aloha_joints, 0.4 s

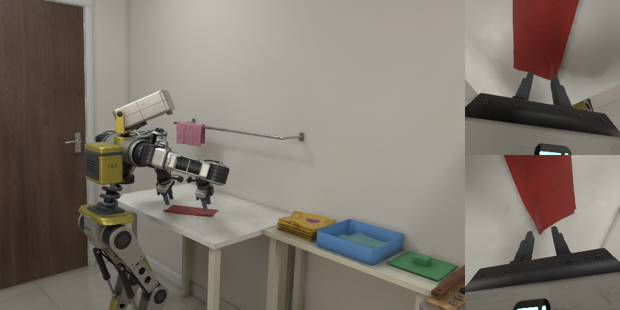R joints 72 63 -92 130 53 -62 -44, 396 -175 67, 38 22 -90, 79 43 44, 35. L joints 96 -2 -114 122 71 -90 65, 295 11 67, 38 22 -90, -79 -42 -44, 36. Torso joints 398. Base. Camera -897 -1727 649, 68 72 -16, 73 -68 4
[1.676, -0.035, -1.997, 2.123, 1.234, -1.568, 1.130, 0.33, 1.252, 1.098, -1.606, 2.270, 0.930, -1.080, -0.768, 0.32, 0.398, 0.000, 0.000, 0.000]

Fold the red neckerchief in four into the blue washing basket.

[1.767, 0.265, -1.976, 2.167, 1.280, -1.349, 0.615, 0.35, 1.321, 0.883, -1.547, 2.258, 1.070, -1.410, -0.411, 0.35, 0.399, 0.000, 0.000, 0.000]
